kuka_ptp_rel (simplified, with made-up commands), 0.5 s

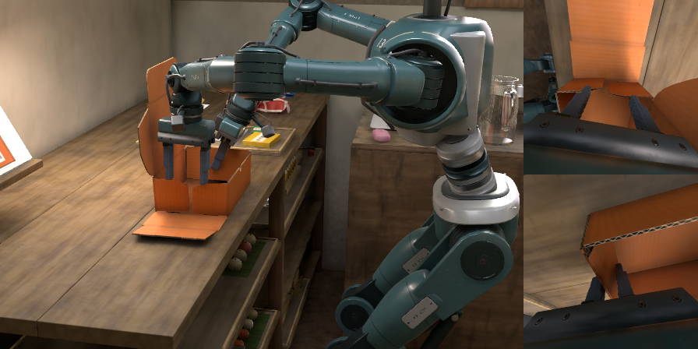R joints 108 15 -126 100 77 -54 89, 506 -47 49, 39 1 -92, -3 100 0, 18. L joints 98 38 -106 91 96 -79 -46, 508 187 88, 2 0 -100, 99 -12 2, 69. Torso joints 319. Base. Camera 32 1606 552, 21 -93 -30, -98 -22 1

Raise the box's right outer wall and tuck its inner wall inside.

R: PTP_REL {A1 -3.33, A2 -0.04, A3 -1.05, A4 0.52, A5 -8.10, A6 0.27, A7 5.14}
R: GRIP(8.8)
L: GRIP(70.2)
